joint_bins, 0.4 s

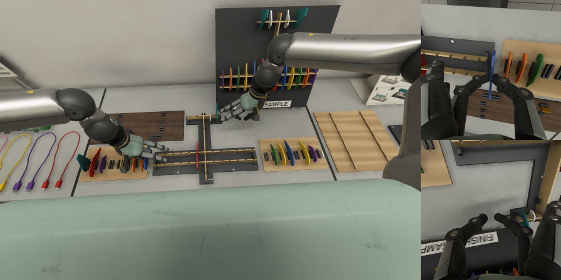R joints 91 41 -107 103 -67 1 62, 507 -170 103, -1 15 -99, 1 99 15, 11, tips 0 -15 145, 23 99 132, 0 14 146, -23 99 132. L joints 92 63 -115 132 -64 -12 65, 356 243 85, 0 -13 -99, 0 99 -13, 0, tips 0 9 144, 23 -87 141, 0 -6 146, -23 -86 141. Torso joints 744. Base. Camera 117 -3 684, 45 -3 -89, -6 -100 0

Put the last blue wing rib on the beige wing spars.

131 178 114 166 134 116 110 22 128 128 128 128 128 128 128 128 128 128 129 127 124 68 138 128 125 122 189 0 128 128 128 128 132 130 128 128 128 128 131 130 127 128 128 128
